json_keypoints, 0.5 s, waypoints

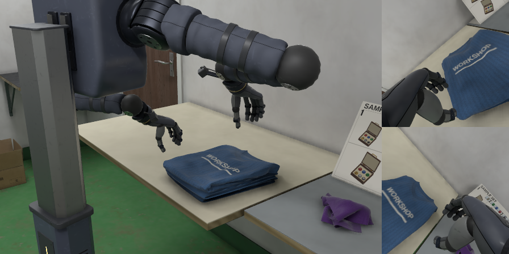R 421 -219 1077, 7 0 -100, 99 10 7, 52, tips 15 13 125, 21 79 125, 4 80 126, -13 79 122, -28 80 110. L 379 72 933, 18 -4 -98, -96 20 -18, 49, tips 15 -14 124, 21 -78 125, 4 -79 126, -12 -79 122, -28 -81 110. Base. Camera -617 -960 1489, 69 65 -32, 68 -73 -2
{"right": {"points": [413.0, -218.7, 1196.9, 385.4, -222.0, 1074.8, 456.6, -215.0, 1079.6], "thumb": [15.3, 12.9, 124.6], "index": [21.3, 79.5, 125.2], "middle": [4.2, 79.8, 125.6], "ring": [-12.6, 79.0, 121.7], "little": [-27.6, 80.0, 109.6]}, "left": {"points": [357.3, 76.7, 1051.0, 345.6, 79.3, 926.7, 412.0, 65.4, 939.3], "thumb": [15.2, -14.3, 124.4], "index": [20.8, -77.8, 125.3], "middle": [3.9, -78.7, 125.6], "ring": [-12.0, -78.9, 121.5], "little": [-27.6, -80.5, 109.6]}, "base": [0.0, 0.0, 0.000]}

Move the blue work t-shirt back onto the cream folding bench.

{"right": {"points": [318.0, -138.6, 1036.4, 306.6, -137.1, 912.7, 369.6, -147.1, 923.7], "thumb": [15.0, 16.5, 124.4], "index": [21.3, 77.7, 125.5], "middle": [4.2, 77.6, 124.6], "ring": [-12.6, 78.3, 121.7], "little": [-27.7, 80.2, 109.5]}, "left": {"points": [347.8, 75.4, 1013.7, 334.6, 78.7, 890.0, 398.1, 65.4, 900.3], "thumb": [15.2, -16.6, 124.4], "index": [20.7, -77.3, 125.3], "middle": [4.0, -78.0, 125.6], "ring": [-12.0, -78.2, 121.5], "little": [-27.5, -80.1, 109.6]}}
